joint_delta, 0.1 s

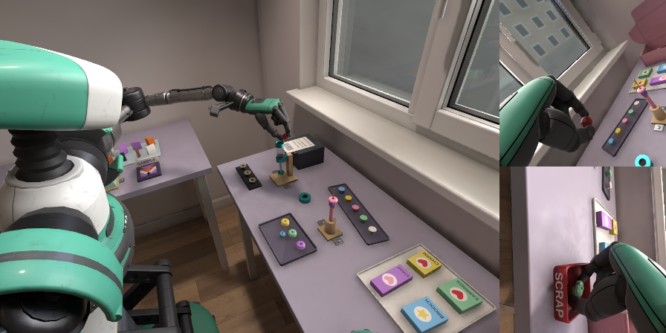R joints 52 94 -63 124 42 -28 3, 497 -363 18, 38 -37 -85, 70 71 0, 13, tips 14 26 125, 15 64 125, 7 44 66, -10 42 59, -22 40 54. L joints 97 72 -80 110 111 -26 -23, 587 153 231, 37 -42 -83, -55 62 -56, 5, tips 15 -32 124, 16 -59 125, 7 -45 63, -10 -43 56, -22 -42 51. Torso joints 166. Base. Camera 289 -452 603, 24 78 -57, 93 -36 -11

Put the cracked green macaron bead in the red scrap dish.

R500499500499500500499506t500496500i500506500m500500502r500500501l500500501 L500500500500500500500495t501486496i502514495m500500500r500500500l500500500 B500500500
